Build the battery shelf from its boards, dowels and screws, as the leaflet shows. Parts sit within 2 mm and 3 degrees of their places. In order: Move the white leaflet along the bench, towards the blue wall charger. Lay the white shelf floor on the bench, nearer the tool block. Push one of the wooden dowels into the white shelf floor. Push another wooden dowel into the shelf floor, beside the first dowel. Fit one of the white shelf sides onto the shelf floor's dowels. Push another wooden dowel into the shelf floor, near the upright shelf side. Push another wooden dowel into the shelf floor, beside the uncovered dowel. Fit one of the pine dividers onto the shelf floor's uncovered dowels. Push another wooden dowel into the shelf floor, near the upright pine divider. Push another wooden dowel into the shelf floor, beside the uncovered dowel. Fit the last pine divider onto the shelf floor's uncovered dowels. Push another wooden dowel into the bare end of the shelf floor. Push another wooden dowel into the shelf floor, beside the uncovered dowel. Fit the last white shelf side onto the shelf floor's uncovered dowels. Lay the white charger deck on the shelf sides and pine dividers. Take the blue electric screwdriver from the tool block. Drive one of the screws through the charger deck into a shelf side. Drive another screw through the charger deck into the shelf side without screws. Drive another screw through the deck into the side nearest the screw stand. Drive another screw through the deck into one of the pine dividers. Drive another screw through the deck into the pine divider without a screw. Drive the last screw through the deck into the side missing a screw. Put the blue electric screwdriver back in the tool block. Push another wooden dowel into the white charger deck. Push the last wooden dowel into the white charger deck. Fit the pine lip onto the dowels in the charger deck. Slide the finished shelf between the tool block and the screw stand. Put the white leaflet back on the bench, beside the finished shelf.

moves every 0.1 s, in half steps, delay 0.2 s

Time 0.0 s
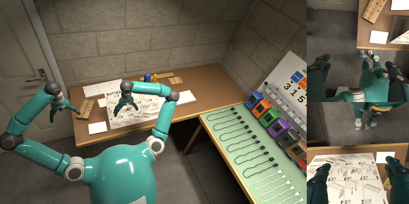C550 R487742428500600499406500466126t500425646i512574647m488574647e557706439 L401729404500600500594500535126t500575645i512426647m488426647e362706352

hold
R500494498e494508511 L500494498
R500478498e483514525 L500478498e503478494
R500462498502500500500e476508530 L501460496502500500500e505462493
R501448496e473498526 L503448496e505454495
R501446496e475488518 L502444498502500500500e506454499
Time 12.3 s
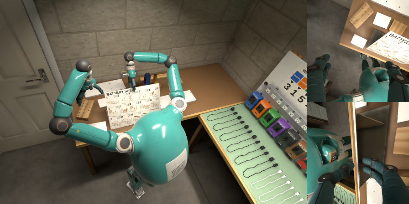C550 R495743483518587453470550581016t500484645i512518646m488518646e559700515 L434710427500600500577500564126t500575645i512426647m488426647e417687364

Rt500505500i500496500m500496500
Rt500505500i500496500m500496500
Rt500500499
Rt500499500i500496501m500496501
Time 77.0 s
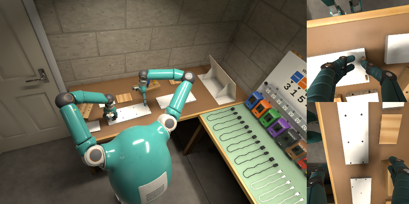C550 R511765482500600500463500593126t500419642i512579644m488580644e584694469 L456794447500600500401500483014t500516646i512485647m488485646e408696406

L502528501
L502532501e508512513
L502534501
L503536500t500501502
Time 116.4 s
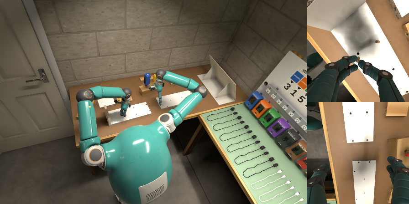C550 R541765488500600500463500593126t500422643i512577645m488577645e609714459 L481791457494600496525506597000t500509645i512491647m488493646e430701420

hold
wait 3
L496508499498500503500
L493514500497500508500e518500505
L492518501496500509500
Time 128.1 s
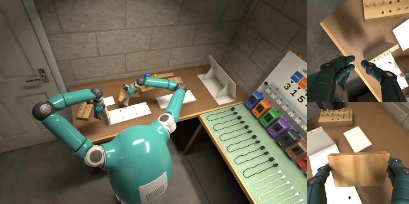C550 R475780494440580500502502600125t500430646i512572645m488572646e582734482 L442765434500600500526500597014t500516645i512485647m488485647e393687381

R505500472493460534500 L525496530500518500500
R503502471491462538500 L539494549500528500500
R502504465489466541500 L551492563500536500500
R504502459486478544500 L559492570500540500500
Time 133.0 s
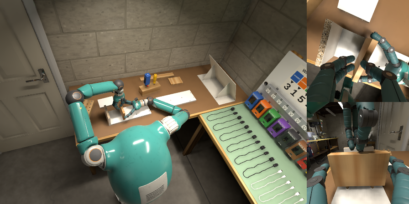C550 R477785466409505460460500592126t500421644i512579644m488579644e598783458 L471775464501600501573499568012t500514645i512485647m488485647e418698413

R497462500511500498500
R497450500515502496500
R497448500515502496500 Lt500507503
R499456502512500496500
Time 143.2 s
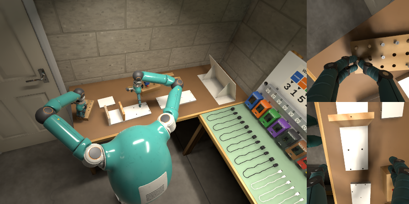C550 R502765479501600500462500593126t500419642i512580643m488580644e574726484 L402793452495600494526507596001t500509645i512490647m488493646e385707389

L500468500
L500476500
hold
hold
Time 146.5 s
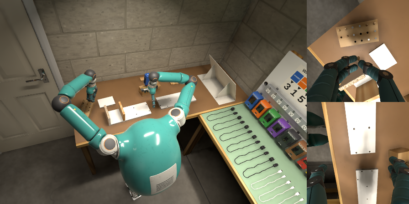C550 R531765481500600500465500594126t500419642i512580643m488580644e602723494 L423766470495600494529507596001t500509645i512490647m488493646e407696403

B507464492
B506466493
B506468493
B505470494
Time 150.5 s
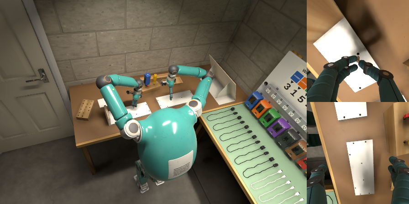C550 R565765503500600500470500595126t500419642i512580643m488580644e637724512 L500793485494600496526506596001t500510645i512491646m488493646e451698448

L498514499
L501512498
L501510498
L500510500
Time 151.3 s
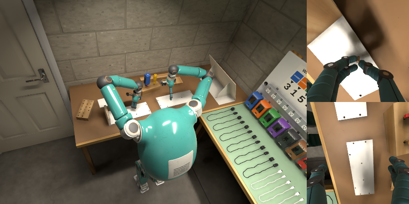C550 R565765503500600500470500595126t500419642i512580643m488580644e637723511 L499797484493600496526506596001t500510645i512490646m488493646e452700449

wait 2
L500502500
L500506500i500502499
Lt500499500i500501500
Lt500501500i500499500m500499500
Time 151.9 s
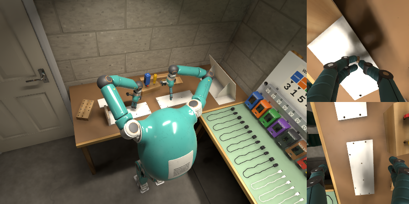C550 R565765503500600500470500595126t500419642i512580643m488580644e637723511 L499798484493600496526506596001t500509645i512490646m488493646e452700450

Lt500503500i500497500m500497500
Lt500504500i500496500m500496500
Lt500505500i500495500m500495500
Lt500504500i500497500m500495500
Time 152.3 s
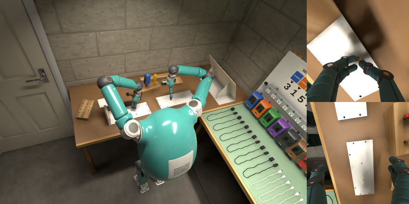C550 R565765503500600500470500595126t500419642i512580643m488580644e637723511 L499798484493600496526506596005t500512645i512488646m488491646e452700450

hold
L500498500m500497501
L500484500t500501500
L498470499
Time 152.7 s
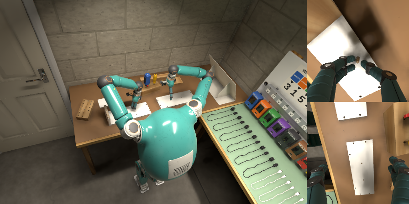C550 R565765503500600500470500595126t500419642i512580643m488580644e637723511 L499798484493600496526506596012t500515645i512485647m488486646e452700450

L493470489503500495500
L487480479506500490500
L486496480506500490500
L489508487504500493500
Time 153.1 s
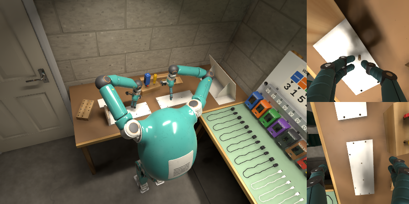C550 R565765503500600500470500595126t500419642i512580643m488580644e637723511 L498793482497600498526502597014t500516645i512485647m488485647e448697444

L494516494
L499518497
L500522500
L499524497t500501501
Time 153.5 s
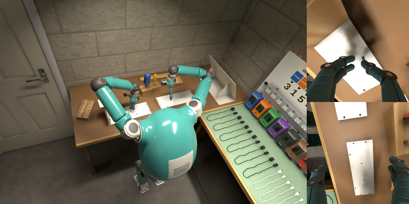C550 R565765503500600500470500595126t500419642i512580643m488580644e637723511 L497795481500600501526499597013t500515645i512485647m488485647e445698442

L499528497
L499530495t500503502
Lt500504503
Lt500506504
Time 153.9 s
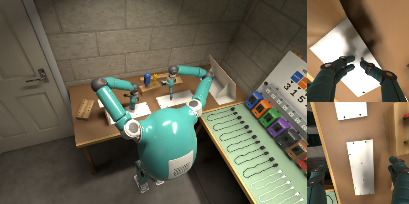C550 R565765503500600500470500595126t500419642i512580643m488580644e637723511 L497796482500600502526498597010t500512643i512485647m488485647e445699443

L498524492t500507504
Lt500508505
R501500505 L498520492t500509505
R508506523500506500500 L498500492t500510505
R517514547501516498500 L495472493t500510505
R526522571501534498500 L484436495
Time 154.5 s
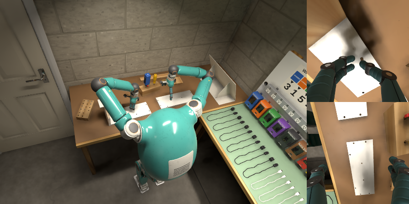C550 R565766503500600500470500595126t500419642i512580643m488580644e638724511 L497796481500600502526498597011t500514644i512485647m488485647e445699443

R533526583502550497500 L469408494497498501500t500499499e481456445
R536530590502560497500 L451406488496496502500t500495498e475458435
R537532593500562496500 L435418485t500495497e468474431
R535532592500562496500 L415452483499498502500e456496428
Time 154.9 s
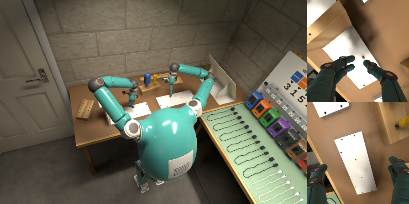C550 R571770519502600500499500600126t500419642i512580643m488580644e643726509 L492782479500600500525500597018t500521648i512485647m488485647e440692432

R533532591500562496500 L399486479499498502500t500498499e451512428
R532530592503562495500 L389500476496498502500
R535532592500562496500 L389502476496496502500
R537532593500562496500 L388500477
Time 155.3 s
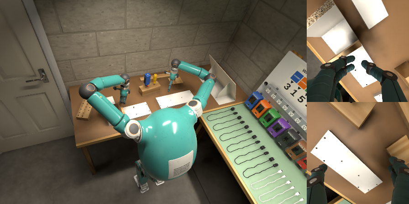C550 R578776536504600498539500592126t500419642i512580643m488580644e643727509 L476773476499600499524501597014t500517645i512485647m488485647e433692420

R534532589500560496500 L391502477498498503500
R533530591499560497500 L389502476498498503500e478518441
R535530592499560497500 L391502477498498503500e484514447
R535530592499550497500 L391504477498498503500
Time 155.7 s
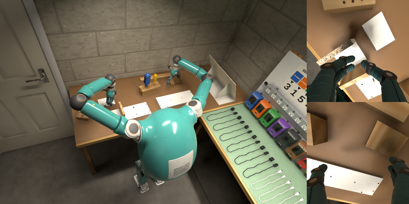C550 R585783556506600494576499565126t500419642i512580643m488580644e638732512 L452773470498600498522503598014t500516645i512485647m488485647e424698405

R532530585499538497500 L391512477
R523520564501520498500 L397530478499496502500
R514512543 L404550479
R506506522 L412560481498498503500
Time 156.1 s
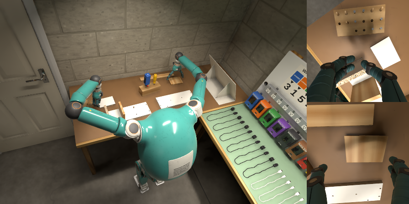C550 R593790577504599489595499530126t500419642i512580643m488580644e624736517 L425775464497600496520504598013t500516645i512485647m488485647e420704393

L419558484498498503500
L438544487e496512502
L459528490501498503500e499504502
L481514496
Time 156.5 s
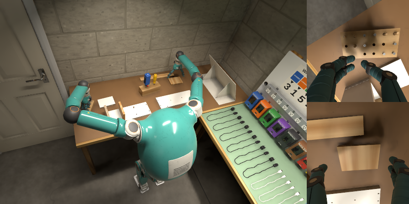C550 R595791581504599490596499529126t500419642i512580643m488580644e621737518 L407787460496600495518506598013t500516645i512485647m488485647e419708392

L494504499
hold
hold
hold
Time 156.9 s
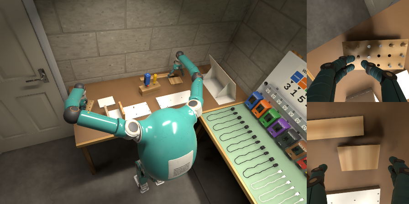C550 R595791581504599490596499529126t500419642i512580643m488580644e621737518 L403789459495600495517506598013t500516645i512485647m488485647e419708392

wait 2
L503510499
L503520499
L503524499
L500520500
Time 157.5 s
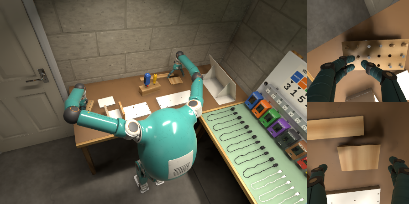C550 R595791581504599490596499529126t500419642i512580643m488580644e621737518 L403792459495600495517506598013t500516645i512485647m488485647e418709393

L500518500
L500514500
L500508500
hold
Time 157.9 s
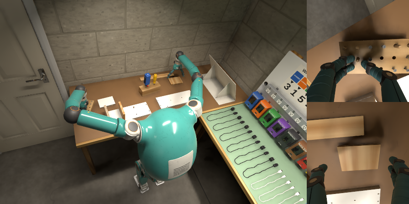C550 R595791581504599490596499529126t500419642i512580643m488580644e621737518 L403795460495600495517506598013t500515645i512485647m488485647e418710394

Lt500501501
Lt500502501
hold
L499506497
hold
Lt500503501
L499504497
L499500497
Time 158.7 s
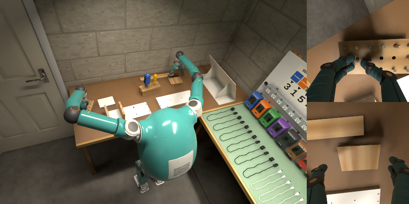C550 R595791581504599490596499529126t500419642i512580643m488580644e621737518 L403795460495600496517505598012t500515645i512485647m488485647e418710394

L498496499t500503501
L500498500
L500502500t500501501
Lt500499500
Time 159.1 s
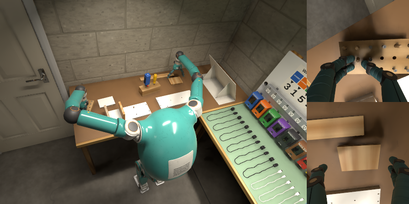C550 R595791581504599490596499530126t500419642i512580643m488580644e621737518 L403795459495600495517506598014t500517646i512485647m488485647e418710394

hold
Lt500495499i500504500m500504500
Lt500494500i500505500m500505500
Lt500494500m500505500
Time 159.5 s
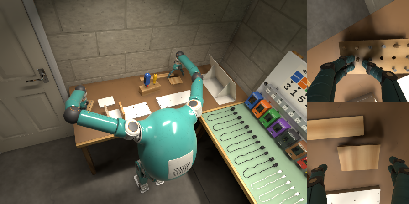C550 R595791581504599490596499529126t500419642i512580643m488580644e621737518 L403795459495600495517505598015t500517646i512485647m488485647e418710394

Lt500495500i500505500m500506500
Lt500494500i500505500m500505500
Lt500494500i500505500m500506500
Lt500498499i500502499m500501499
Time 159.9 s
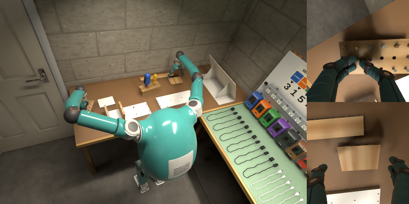C550 R595791581504599490596499529126t500419642i512580643m488580644e621737518 L403795459495600495517506598003t500511646i512490647m488491647e418710394

Lm500500499
hold
hold
L500500500
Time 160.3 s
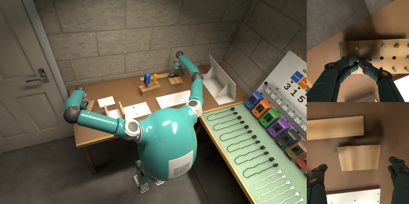C550 R595791581504599490596499529126t500419642i512580643m488580644e621737518 L403795459495600495517506598000t500509646i512491647m488494646e418710394

L500492500
L500484500
L500482500
L502480501
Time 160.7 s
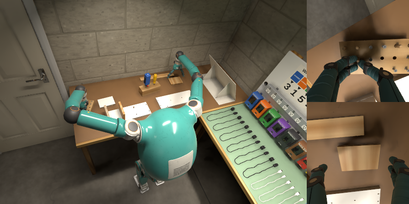C550 R595791581504599490596499530126t500419642i512580643m488580644e621737518 L403794459495600495517506598000t500510645i512491647m488493646e418709393

L502472501
L500468500
L500478500
hold
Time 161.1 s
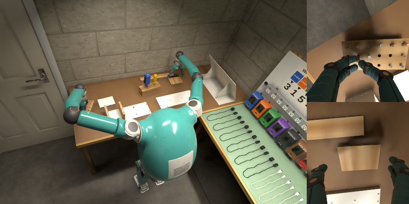C550 R595791581504599490596499529126t500419642i512580643m488580644e621737518 L404789459495600495517506598001t500510645i512491647m488493646e419708392

hold
hold
L513484501
L531466502
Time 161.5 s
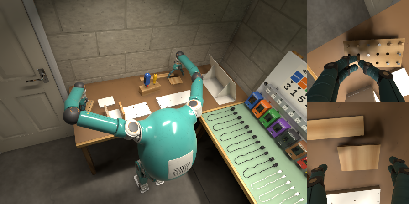C550 R595791581504599490596499529126t500419642i512580643m488580644e621737518 L404787459495600495517506598001t500510645i512491647m488493646e419708391

R500500500 L555450504e507480492
L577444507e508476498
L587442509e510476503
L588448507e509478508
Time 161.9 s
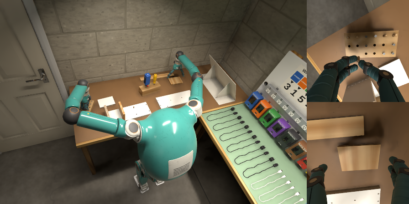C550 R595791581504599491596499529126t500419642i512580643m488580644e621736518 L415777460494600496517505598001t500510645i512491647m488493646e420705390

L595462507
L602476508
L603494509
L603498509
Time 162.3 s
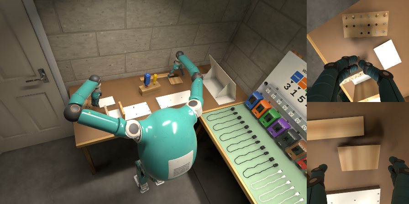C550 R595791581504599490596499529126t500419642i512580643m488580644e621737518 L435769462494600495517506598001t500510645i512491647m488493646e422700393

L603500509e519472548
L605500510e525468553
L605500510e529468558
L603502509e533472563
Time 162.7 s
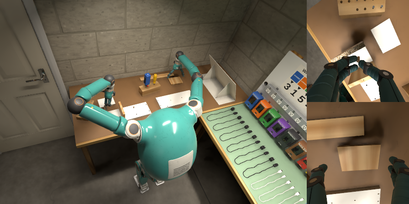C550 R595791581504599491596499529126t500419642i512580643m488580644e621736518 L458768464494600495517506598001t500510645i512491647m488493646e426694403

L603498509e539470564
L604504507499500497500e544472567
L603510509
L597522508
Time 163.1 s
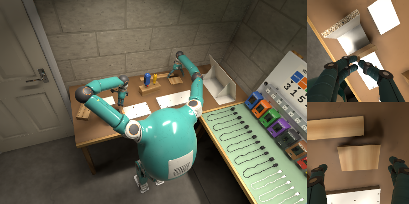C550 R595791581505599490596499529126t500419642i512580643m488580644e621737518 L477769466494600495517506598001t500510645i512491647m488493646e432689414

L582550506
L566572506
L557580505e546522573
L553576505e547522566
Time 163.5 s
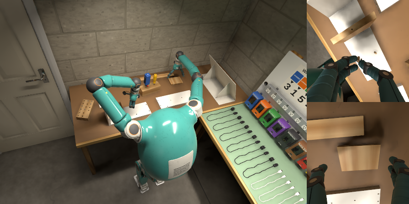C550 R595791581505599490596498529126t500419642i512580643m488580644e621737518 L499778467494600495517506598001t500510645i512491647m488493646e445688434

L539558504
L524536502
L512516500
hold
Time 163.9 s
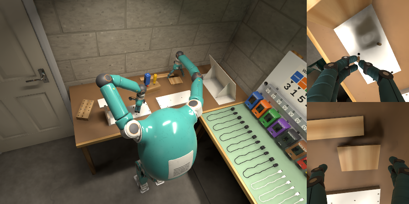C550 R595791581504599490596499529126t500419642i512580643m488580644e621736518 L507791468495600495517506598001t500510645i512491647m488493646e453692445

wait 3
Li500503499
hold
hold
L496508500499500502500
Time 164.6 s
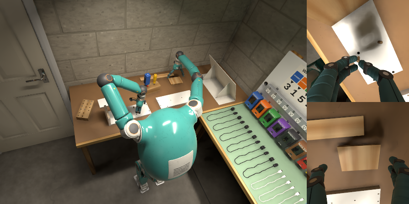C550 R595791581504599490596499529126t500419642i512580643m488580644e621736518 L508792468495600495517506598000t500510645i512491647m488493646e454692446

L492514502500500504500
L492516502499500506500
L493516500499500506500
L496514500
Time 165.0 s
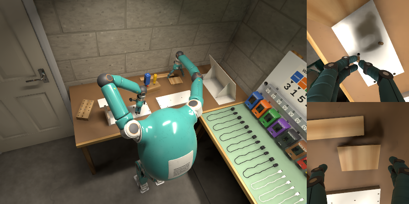C550 R595791581504599490596499529126t500419642i512580643m488580644e621736518 L507793468494600495517506598000t500510645i512491647m488493646e454693447

L500512500
L503512499
L500510500
hold
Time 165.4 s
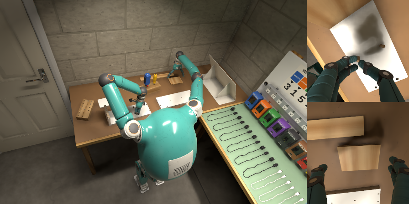C550 R595791581504599490596499529126t500419642i512580643m488580644e621736518 L506797468491599494517507598000t500510645i512491647m488493646e456695449

L500502500
hold
hold
hold
L500504500
